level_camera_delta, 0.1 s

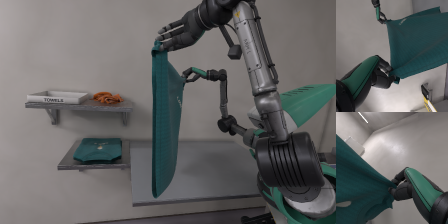R 95 15 1095, -72 67 19, -65 -75 14, 0, tips 14 44 122, 17 59 127, 4 58 126, -13 50 121, -27 51 109. L -24 -78 537, -89 41 21, -22 4 -98, 0, tips 15 -44 122, 18 -59 125, 4 -58 125, -13 -53 121, -28 -54 109. Base. Camera 1354, 2 19 98, 100 -9 0

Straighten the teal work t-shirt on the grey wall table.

R503484484499501504500t504527486i503477491m501489494r500500501l500500500 L490488487501501505500t504475487i502519493m501509496r500500500l500500500 B500500500
